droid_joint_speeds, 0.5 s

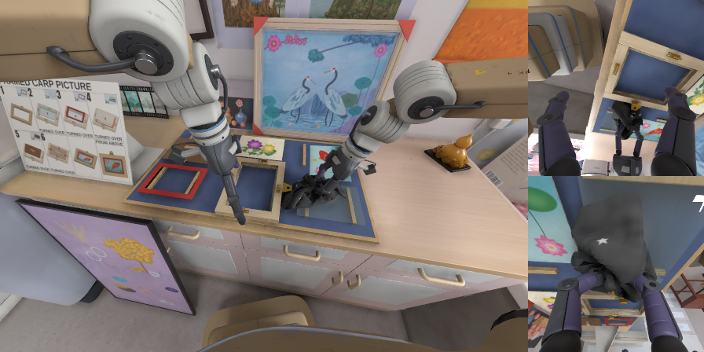R joints 120 46 -118 113 -54 14 -1, 410 -222 41, 12 33 -94, -95 33 -1, 0, tips 0 -14 143, 0 2 143. L joints 124 0 -98 88 -71 30 5, 370 0 133, 0 -17 -98, 100 1 0, 126, tips 0 80 143, 0 -79 144. Torso joints 376. Base. Head -10 47. Camera 113 -15 445, 67 -11 -73, -17 -99 0

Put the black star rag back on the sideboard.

[0.10, 0.38, -0.08, 0.10, -0.13, 0.05, -0.29, 1.00, 0.000, 0.000, 0.000, 0.000, 0.000, 0.000, 0.00, 0.00, 0.00, 0.00, 0.00, 0.00, 0.00, 0.00, 0.000, 0.000, 0.000, 0.000, 0.000, 0.000, 0.000, 0.000, 0.000, 0.000, 0.00, 0.00]
